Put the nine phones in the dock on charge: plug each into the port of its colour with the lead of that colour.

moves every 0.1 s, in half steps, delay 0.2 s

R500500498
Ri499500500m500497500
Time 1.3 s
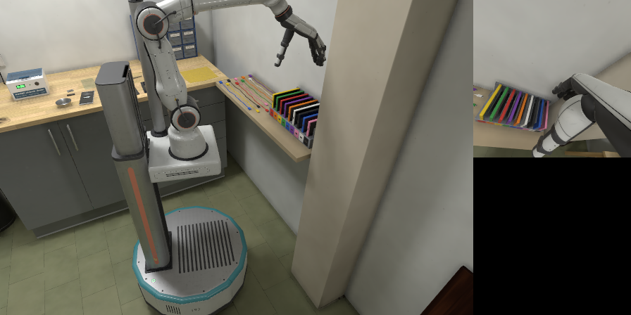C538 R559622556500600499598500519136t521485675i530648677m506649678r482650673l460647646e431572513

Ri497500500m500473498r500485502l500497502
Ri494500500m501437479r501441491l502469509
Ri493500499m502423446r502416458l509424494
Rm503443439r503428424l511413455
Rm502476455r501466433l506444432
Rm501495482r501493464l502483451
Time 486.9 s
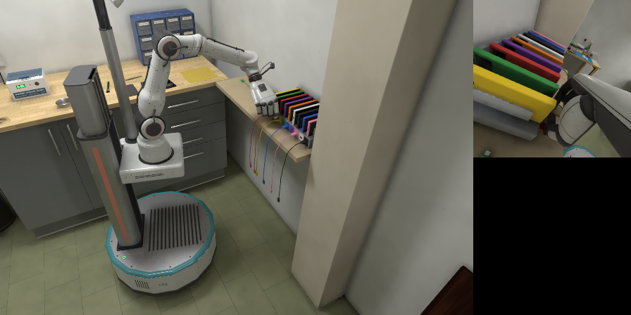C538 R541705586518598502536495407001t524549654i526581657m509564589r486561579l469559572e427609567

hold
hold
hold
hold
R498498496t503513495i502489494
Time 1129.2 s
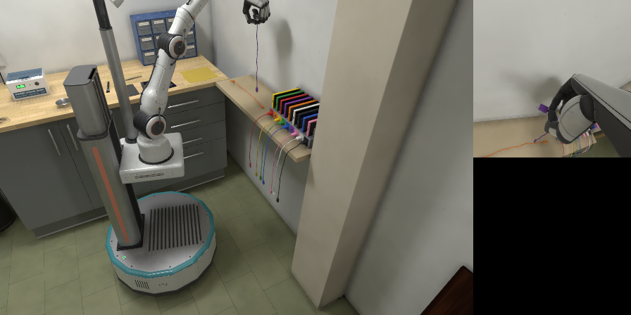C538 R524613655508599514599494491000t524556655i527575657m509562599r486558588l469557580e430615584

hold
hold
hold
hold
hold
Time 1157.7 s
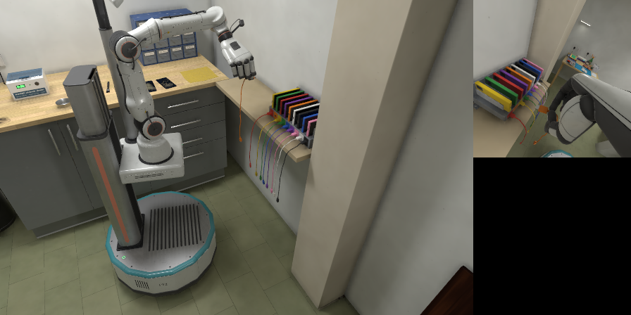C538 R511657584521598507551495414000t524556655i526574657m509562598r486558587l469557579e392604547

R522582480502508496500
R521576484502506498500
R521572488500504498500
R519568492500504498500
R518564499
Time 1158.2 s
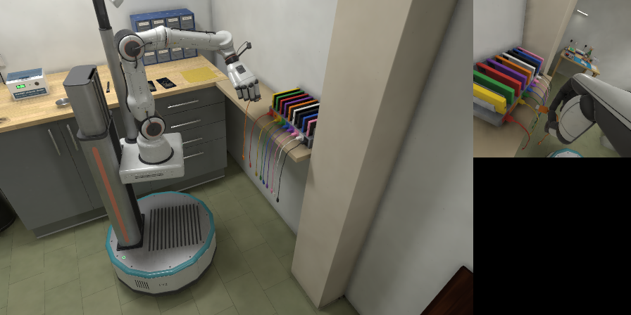C538 R518680578523597506545496411000t524556655i526574657m509562598r486558587l469557579e396603551

R516556501
R516550503
R514544503
R510538503
R508532503
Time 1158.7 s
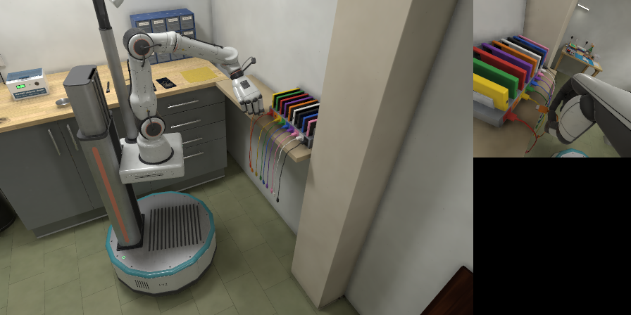C538 R523697578523597506543495410000t524556655i526574657m509562598r486558587l469557579e404604555

R508528503
R506520502
R504516500
R502510500
R502506500
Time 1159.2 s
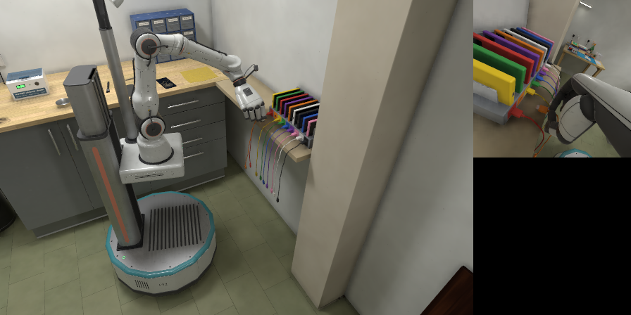C538 R526706579523597506543495410000t524556655i526574657m509562598r486558587l469557579e410604558

hold
hold
hold
hold
hold
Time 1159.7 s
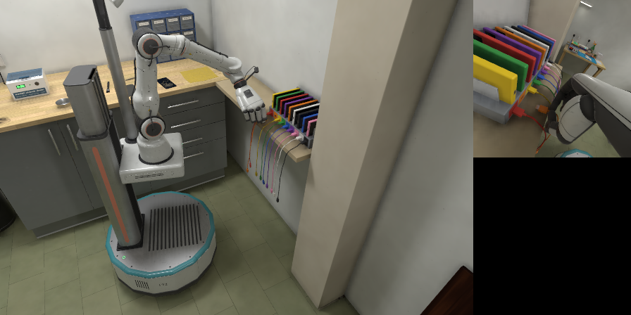C538 R526707579523597506543495410000t524556655i526574657m509562598r486558587l469557579e411604558

hold
hold
hold
hold
hold
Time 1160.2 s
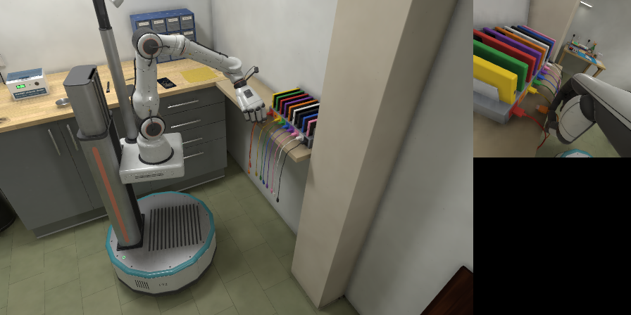C538 R526707579523597506543495410000t524556655i526574657m509562598r486558587l469557579e411604558

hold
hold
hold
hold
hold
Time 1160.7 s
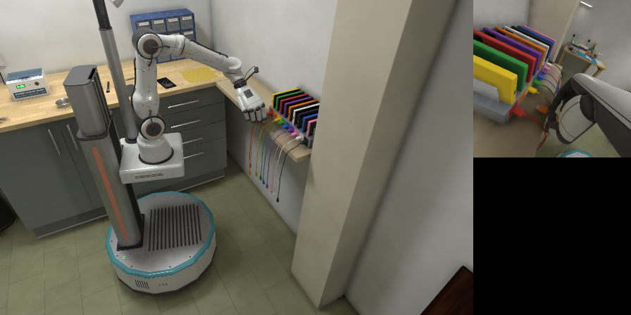C538 R526707579523597506543495410000t524556655i526574657m509562598r486558587l469557579e411604558

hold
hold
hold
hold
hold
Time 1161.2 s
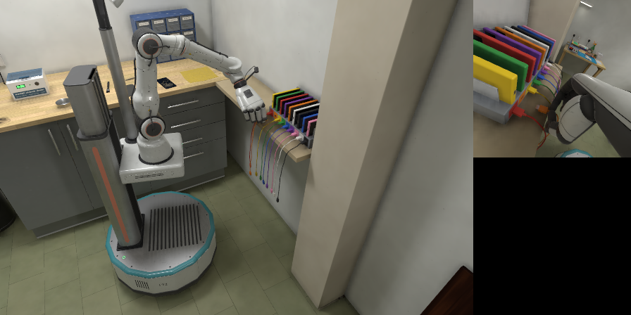C538 R526707579523597506543495410000t524556655i526574657m509562598r486558587l469557579e411604558

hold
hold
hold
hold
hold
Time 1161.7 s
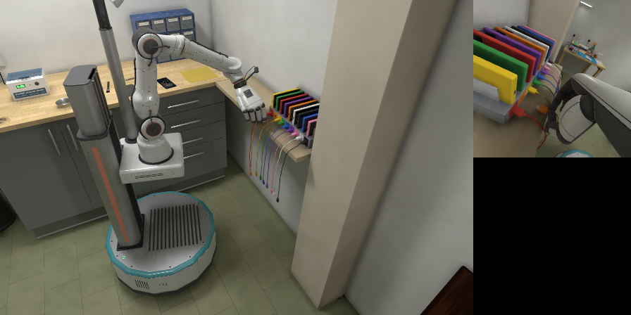C538 R526707579523597506543495410000t524556655i526574657m509562598r486558587l469557579e411604558

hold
R498500498
R496502498
R494506497
R494508497
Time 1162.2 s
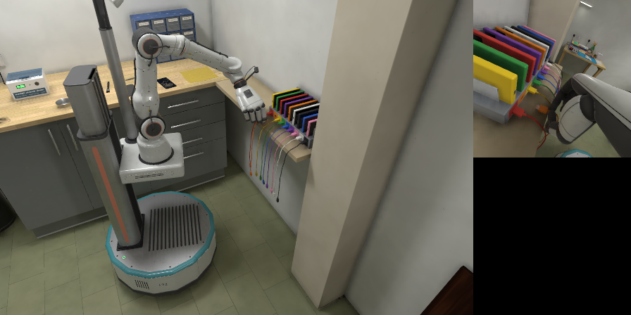C538 R526707579523597506543495410000t524556655i526574657m509562598r486558587l469557579e411604558

R494508497
R496508498500502500500
R498508498
R500508498
R498506498
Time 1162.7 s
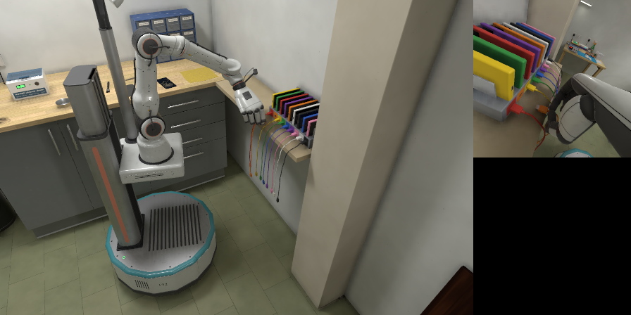C538 R525710579524597506543495410000t524556655i526574657m509562598r486558587l469557579e411604558

R498504498
hold
hold
hold
hold
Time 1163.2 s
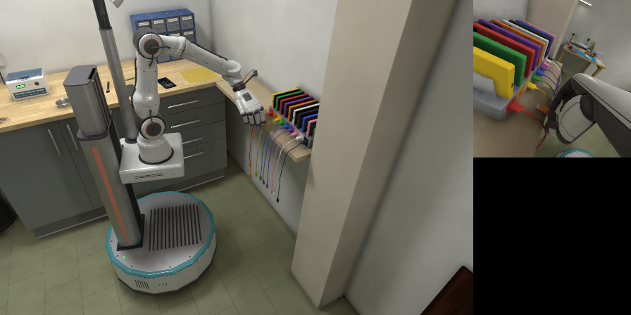C538 R525711579524597506542495410000t524556655i526574657m509562598r486558587l469557579e412605559

hold
R500494500
R502490500
R504484502
R504480502
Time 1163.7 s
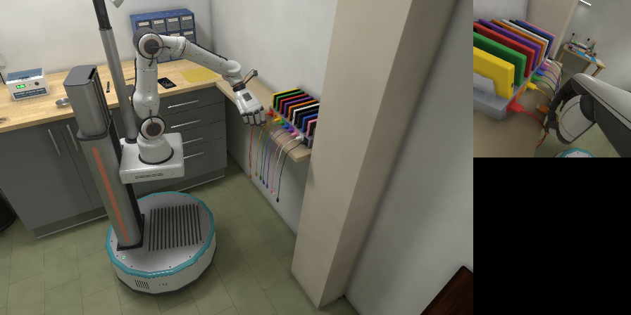C538 R525711579524597506542495410000t524556655i526574657m509562598r486558587l469557579e412605559

R506482503
R510486503
R514492505
R516496505
R515496507
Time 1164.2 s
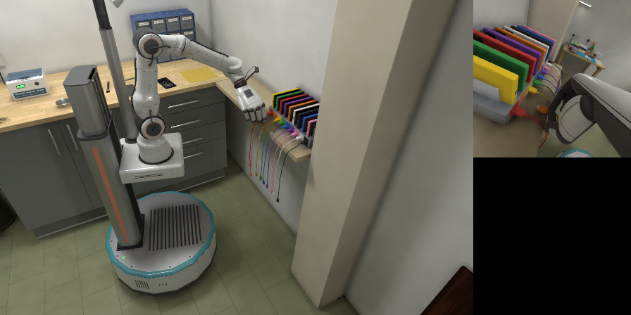C538 R527707580523597506542495410000t524556655i526574657m509562598r486558587l469557579e412605559

R515496507
R514496505
R516496505
R514496505
R514498505
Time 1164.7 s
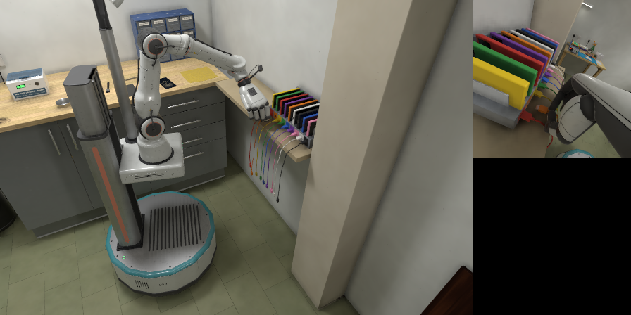C538 R531706582523597506542495410000t524556655i526574657m509562598r486558587l469557579e416605561

R510496503
R506496502
hold
hold
hold
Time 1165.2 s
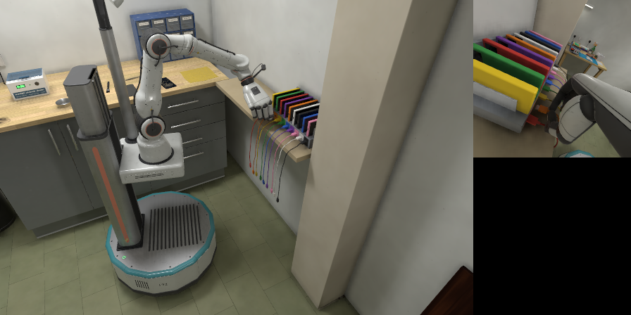C538 R535706583523597506542495410000t524556655i526574657m509562598r486558587l469557579e418606562

hold
hold
hold
hold
hold
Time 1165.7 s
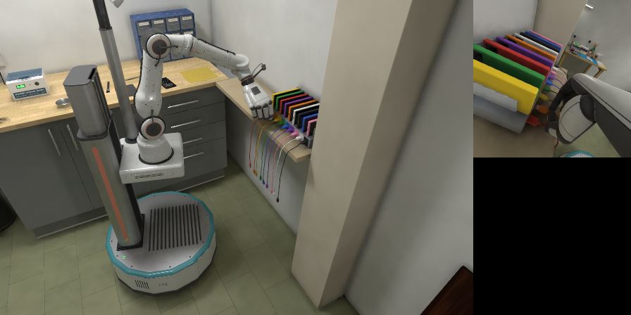C538 R535706583523597506542495410000t524556655i526574657m509562598r486558587l469557579e418606562

hold
hold
hold
hold
hold
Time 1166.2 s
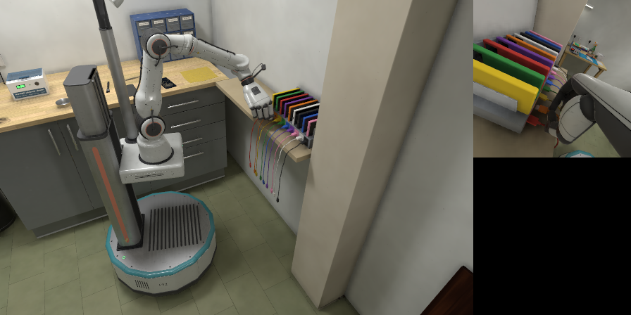C538 R535706583523597506542495410000t524556655i526574657m509562598r486558587l469557579e418606562

hold
hold
R500500500502500496500
R500500500503500494500
R498498498503498494500
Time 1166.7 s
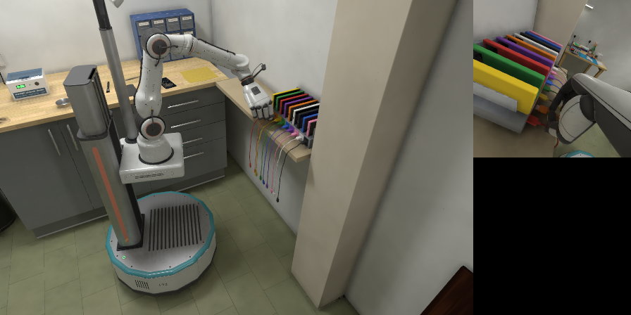C538 R535706583524597506542495410000t524556655i526574657m509562598r486558587l469557579e418606562

R498498496502500494500
R500498498503500494500
R500500500504500496500
R498500498502500496500
hold
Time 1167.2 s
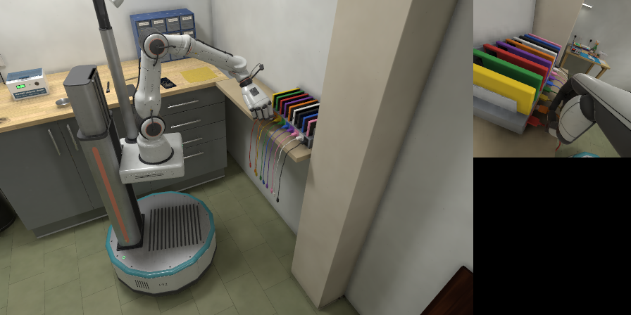C538 R536706584529595509542495410000t524556655i526574657m509562598r486558587l469557579e416606561

hold
hold
hold
R500498498
R502498498
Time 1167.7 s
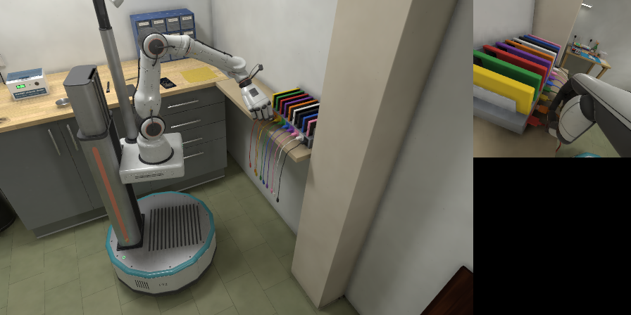C538 R536706584531595509542495410000t524556655i526574657m509562598r486558587l469557579e416605561

R504498500
hold
R502498500
hold
hold
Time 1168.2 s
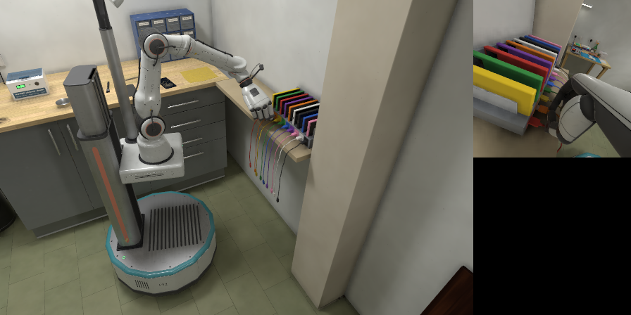C538 R536706584530595509542495410000t524556655i526574657m509562598r486558587l469557579e416605561

Rt501504498
hold
hold
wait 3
R502500500500502500500
hold
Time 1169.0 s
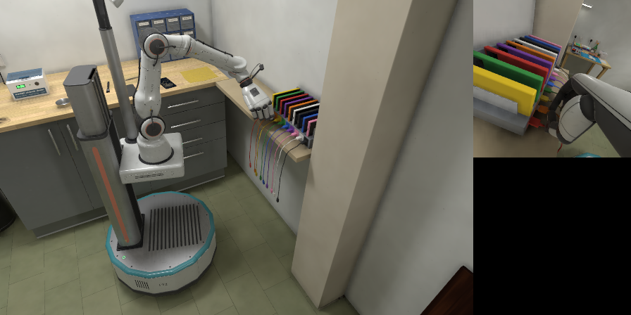C538 R537706584531595509542495410000t524556655i526574657m509562598r486558587l469557579e416606561

R502498502
R502496502500502500500
hold
hold
hold
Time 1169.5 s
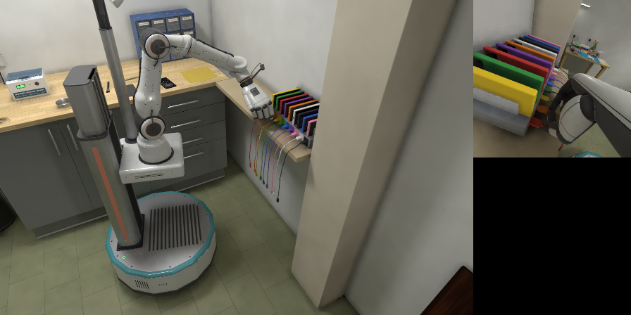C538 R537706584530595509541495409000t524556655i526574657m509562598r486558587l469557579e417606562

hold
hold
hold
R502498500
R504500502
R504500502502502498500
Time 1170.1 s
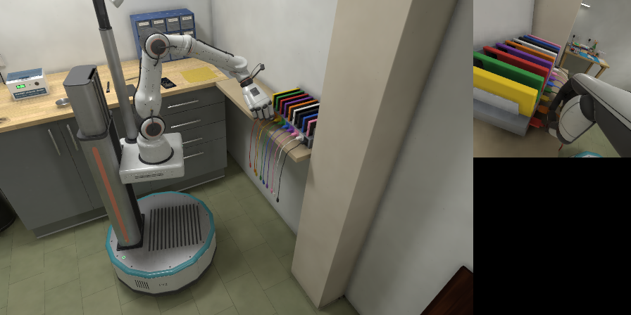C538 R537706584530595509541495409000t524556655i526574657m509562598r486558587l469557579e417606562

hold
R504498502
R504498504500500498500
hold
R504498502
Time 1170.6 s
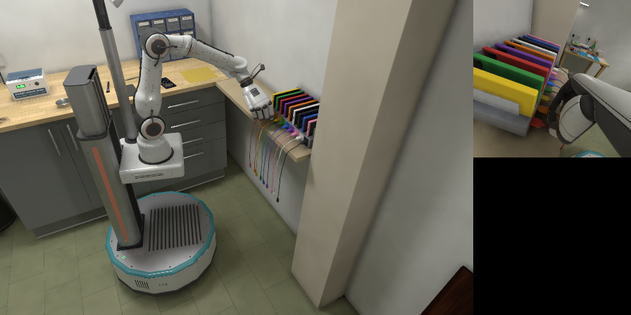C538 R537706584531594509540495408000t523556655i526574657m509562598r486558587l469557579e418606562

hold
hold
hold
hold
R506498502
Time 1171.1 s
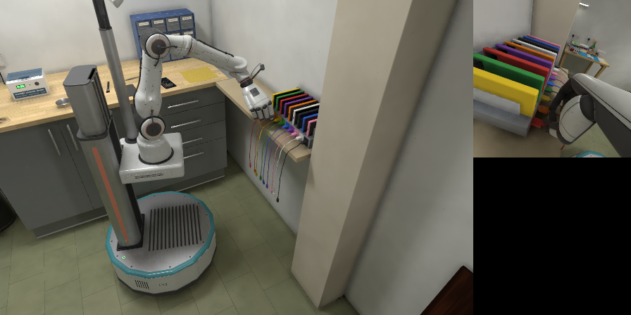C538 R537706585532594509540495408000t523555655i526574657m509562598r486558587l469557579e418606562

R508498501
R508498503
R510498503
R510498505
R512498505
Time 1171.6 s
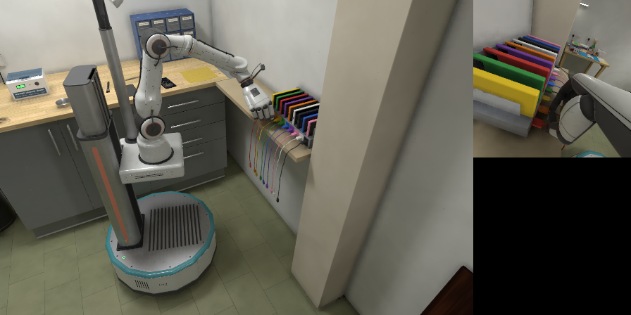C538 R538706585532594509539495408000t523555655i526575657m509562598r486558587l469557579e418606562

hold
hold
hold
hold
hold
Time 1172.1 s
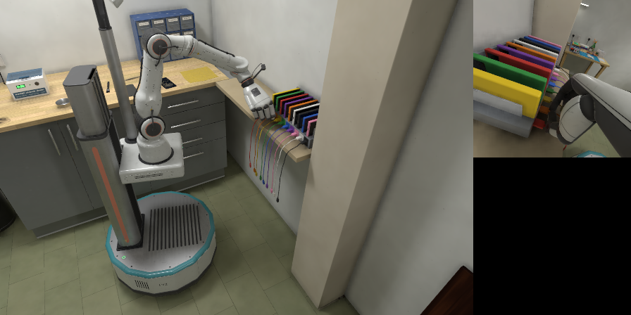C538 R539706585532594509539495408000t523555655i526575657m509562598r486558587l469557579e419606563

hold
hold
R506498503
R508500503
hold
R508498505
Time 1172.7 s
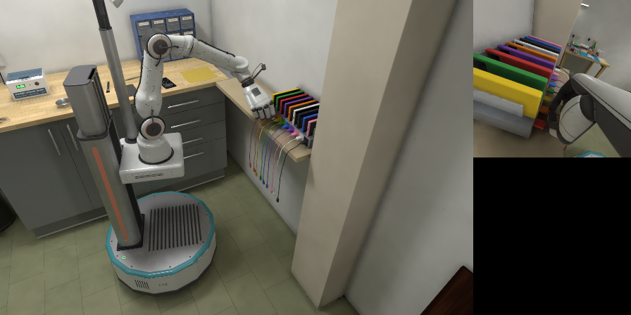C538 R539706585532594509539495408000t523555655i526575657m509562598r486558587l469557579e419606563

hold
hold
hold
hold
hold
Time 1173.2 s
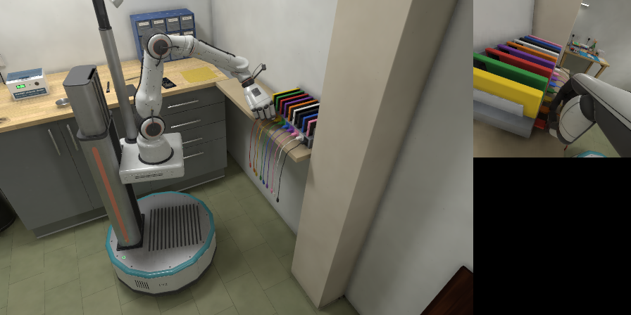C538 R539706585532594509539495408000t523556655i526575657m509562598r486558587l469557579e419606563

hold
R500496500t502503498i501497498r499500501
R496496498t502497499i500504499m499500503r500500503l500500502
R496498498t501491501i499511500r500499506l501498504
R496498498t500489502i498513500m500500503r500499506l501498504
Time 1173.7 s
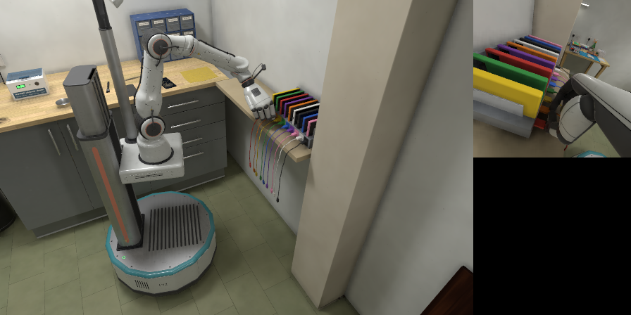C538 R539706585532594509540495408000t523556655i526575657m509562598r486558587l469557579e419606563

R498496498t500492501m500500503r500500503l501499503
R498492498m500500503r500500502l500500502
R496488498t500498499m500500503
R494484497m500500502
R492484495t500499500i500501500
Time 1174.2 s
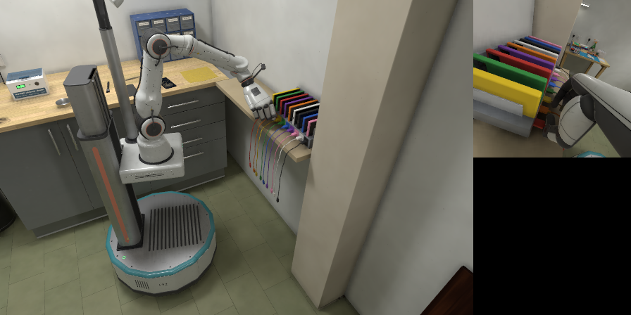C538 R539706585532594509540495408008t524545655i525588656m509562603r486557593l470555584e418606563

R487484493
R477480492
R467472495
R466458505500500502500
R469450519498502504500
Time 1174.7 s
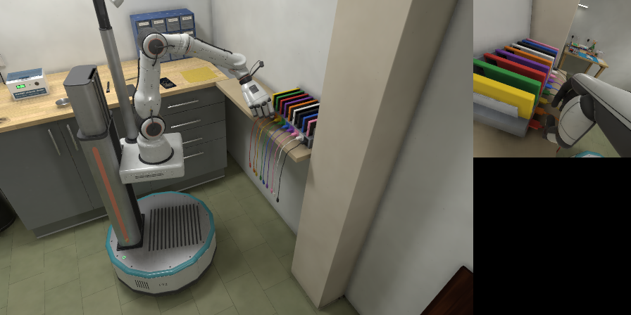C538 R535701584532594509540495408010t524544655i525589657m509562605r486557594l470555584e414605560

R483444541497504506500
R499442562497504508500
R515440583495502508500
R524442592495502508500
R525452586497504508500
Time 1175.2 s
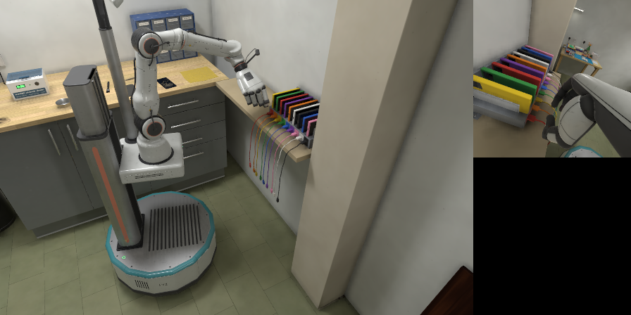C538 R529688592529595506538494408010t524544655i525589657m509562605r486557594l470555584e411605560

R522460570497504508500
R514474547
R508484527
R503492510
R500496502
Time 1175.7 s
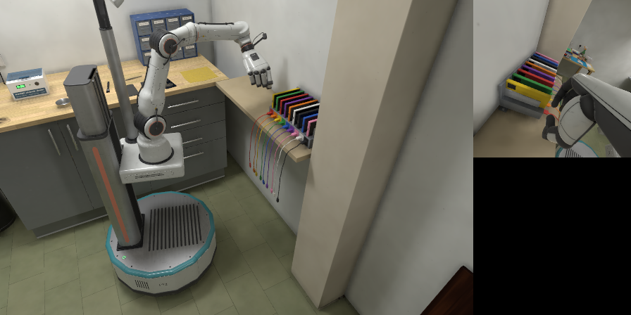C538 R534676612523597501535492407010t524544655i525589657m509562605r486557594l470555584e425610574

hold
hold
hold
B499493500
B497480500
B495466500
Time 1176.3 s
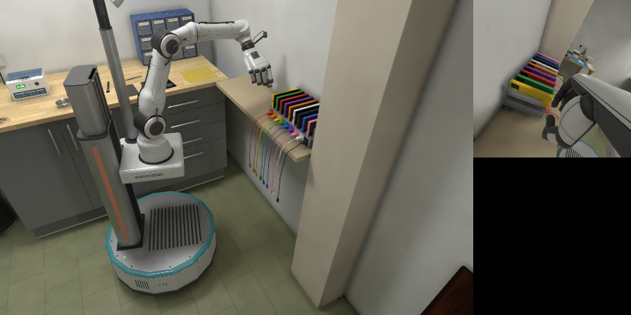C538 R535675613523597501535493407010t524544655i525589657m509562605r486557594l470555584e426610574

B494455500
B493446500
R498498498500500502500 B492440500
B491439500
B492442500
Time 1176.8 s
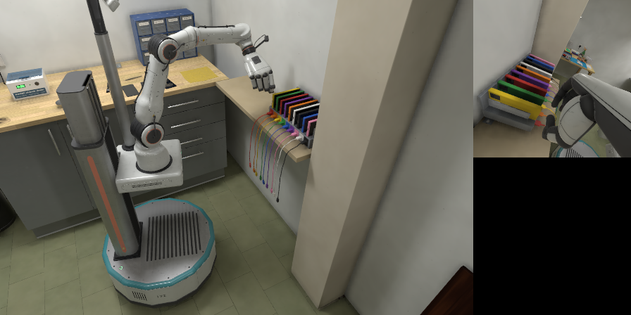C538 R535675594523597501535493407010t524544655i525589657m509562605r486557594l470555584e426610555

B493448500
R500500502 B494456500
B495468500
B497482500
hold
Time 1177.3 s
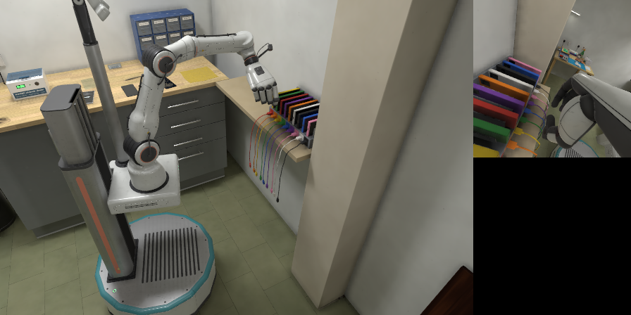C538 R537675564523597501535493407010t524544655i525589657m509562605r486557594l470555584e428611525

hold
hold
hold
hold
R490500501
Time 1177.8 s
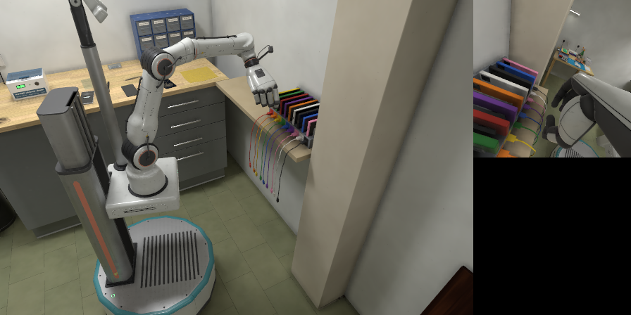C538 R537675560523597501535493407010t524544655i525589657m509562605r486557594l470555584e428611521

R480506504
R463512509
R447518512498500500500
R427528516496498500500
R411538517494496500500
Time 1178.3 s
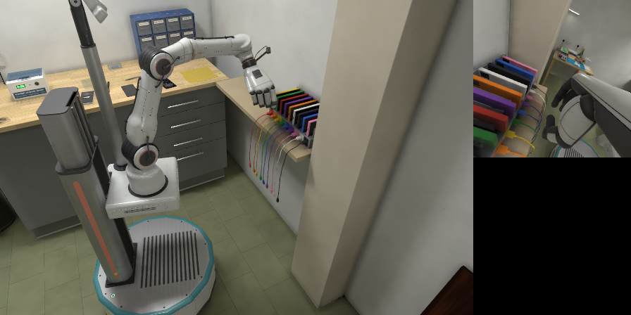C538 R533677561523597501535493407010t524544655i525589657m509562605r486557594l470555584e426610520

R399546518492494503500
R391556517489492507500
R399564514483490509500
R409570513479484512500
R425576514475480514500
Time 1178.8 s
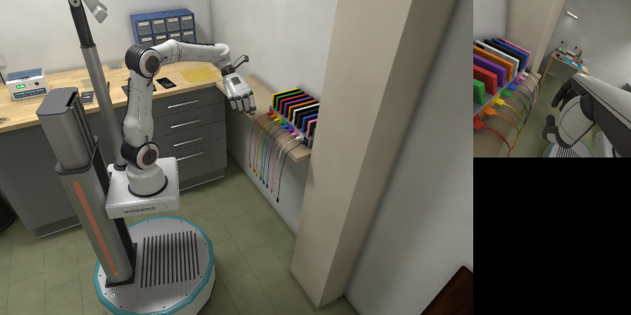C538 R509689565522597496540487409010t524544655i525589657m509562605r486557594l470555584e416607517

R437580517469476517500
R456584522463472517500
R468588523461468519500
R476592524460468521500
R480592526457466520500
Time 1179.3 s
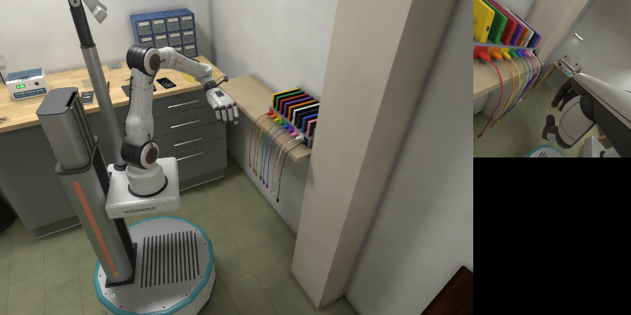C538 R489709569515595473559469425010t524544655i525589657m509562605r486557594l470555584e416609527

R484592527457464520500
R488592525457464520500
R496590522459464519500
R501586518461466519500
R509580515463468519500
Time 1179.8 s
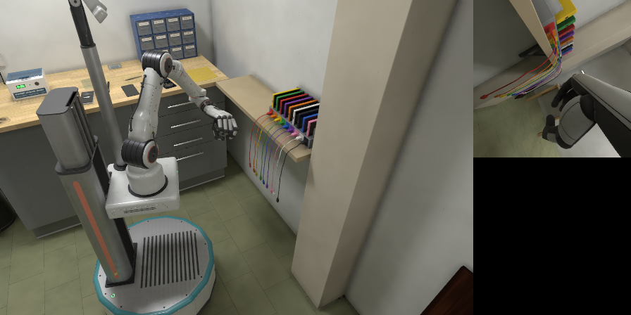C538 R484734574514578439584458465010t524544655i525589657m509562605r486557594l470555584e420624551

R515568513469470515500
R517554509475476512500
R517542507481482510500
R512526505489486507500
R508514501494492504500
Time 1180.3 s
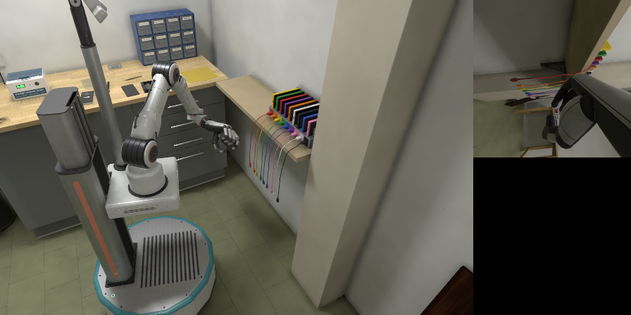C538 R487753578523556420594466503010t524544655i525589657m509562605r486557594l470555584e423640567

R504506500498496502500
hold
hold
hold
hold
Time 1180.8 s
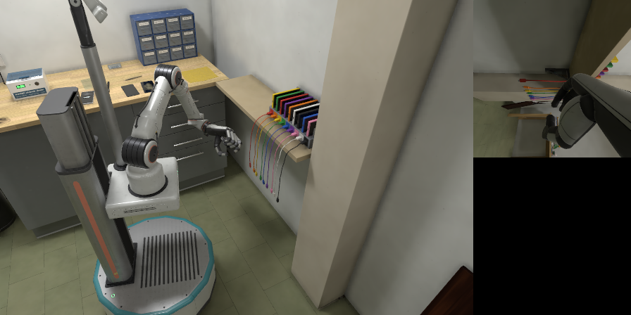C538 R489757579527551418595470512010t524544655i525589657m509562605r486557594l470555584e424644570

R506506502496496502500
R515518507490492503500
R529538516483486507500
R542556523477480510500
R552570528469474515500
R557576531465470515500
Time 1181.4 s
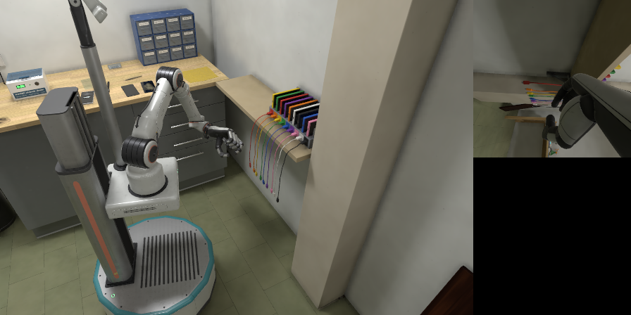C538 R493761581530546416594474519010t524544655i525589657m509562605r486557594l470555584e425649572

R555572530469472515500
R548562524475474512500
R536544517483480509500
R519526510488486505500
R508510505496492502500
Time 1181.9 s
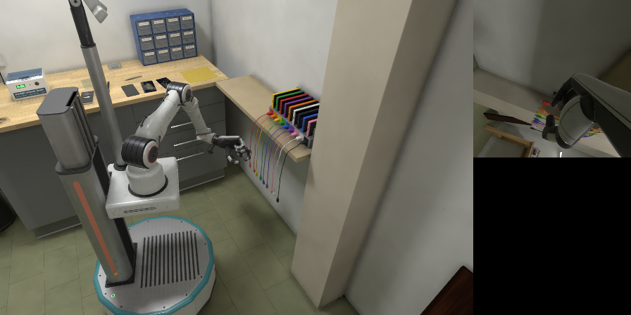C538 R507778589545524414589495545010t524544655i525589657m509562605r486557594l470555584e432670579

hold
hold
hold
hold
R506496496
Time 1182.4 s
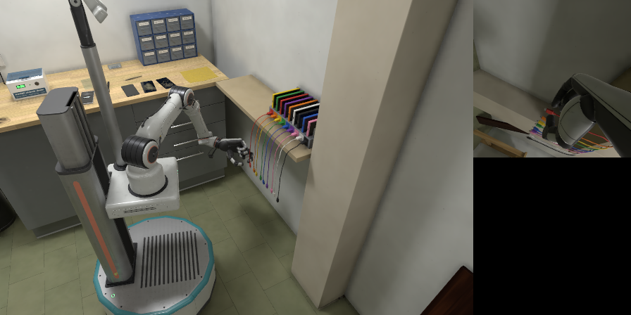C538 R510782591550521416586500551010t524544655i525589657m509562605r486557594l470555584e433674579

R513494493500500502500
R521490490
R525490488498500502500
R523492484
R518494480
